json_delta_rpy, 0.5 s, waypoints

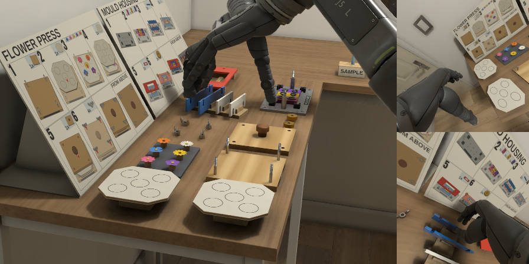R 708 -319 870, 0 -1 -100, 98 -22 0, 14, tips 15 32 124, 24 61 125, 6 61 125, -10 40 66, -22 39 60. L 499 307 1058, 0 0 -100, -100 0 0, 96, tips 15 12 123, 21 -106 124, 4 -106 125, -13 -107 122, -28 -104 102. Base. Camera 329 1176 1340, 23 -90 -37, -97 -26 3

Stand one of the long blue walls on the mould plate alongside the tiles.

{"right": {"position": {"x": -0.7, "y": 0.0, "z": -25.9}, "rotation": {"roll": 0.6, "pitch": 0.2, "yaw": 0.5}, "grip": 0.14, "thumb": {"thumb_x": 0.1, "thumb_y": 0.3, "thumb_z": -0.6}, "index": {"index_x": 0.0, "index_y": 0.1, "index_z": 0.0}, "middle": {"middle_x": 0.0, "middle_y": 0.2, "middle_z": -0.2}, "ring": {"ring_x": -0.1, "ring_y": 0.2, "ring_z": -0.6}, "little": {"little_x": 0.3, "little_y": 0.0, "little_z": -0.4}}, "left": {"position": {"x": -0.1, "y": 0.0, "z": -0.1}}, "base": {"forward": 0.1, "left": -0.2, "turn_left": 0.0}}
